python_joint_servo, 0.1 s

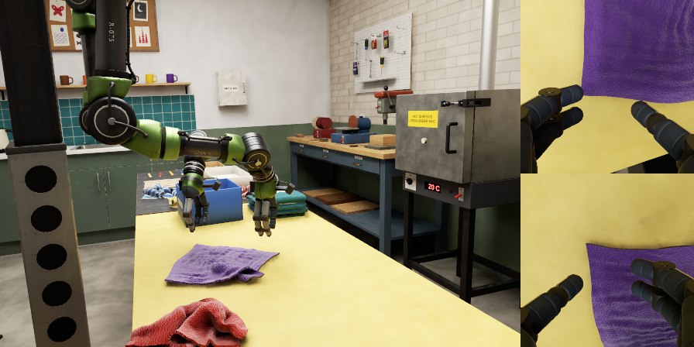R joints 8 -14 94 34 -55 119, 416 -221 892, 2 -1 -100, -79 -62 -1, 44, tips 0 -32 145, 12 30 146, -12 30 146. L joints -44 -8 89 40 -83 83, 266 -54 891, 1 -1 -100, -70 -72 0, 44, tips 0 31 145, 12 -30 146, -12 -30 146. Torso joints 840. Base. Camera -122 -1122 1227, 49 85 -17, 86 -51 -4
right.servo_j([0.147, -0.241, 1.644, 0.600, -0.956, 2.080])
right.gripper.move(0.044)
right.move_thumb(0.000, -0.032, 0.145)
right.move_index(0.012, 0.030, 0.146)
right.move_middle(-0.012, 0.030, 0.146)
left.servo_j([-0.764, -0.132, 1.545, 0.704, -1.443, 1.450])
left.gripper.move(0.044)
left.move_thumb(0.000, 0.031, 0.145)
left.move_index(0.012, -0.030, 0.146)
left.move_middle(-0.012, -0.030, 0.146)
torso.move(0.840)
base.move(0.000, 0.000, 0.000)

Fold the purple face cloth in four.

right.servo_j([0.089, -0.200, 1.562, 0.572, -0.872, 2.171])
right.gripper.move(0.045)
right.move_middle(-0.012, 0.031, 0.146)
left.servo_j([-0.691, -0.108, 1.475, 0.697, -1.481, 1.353])
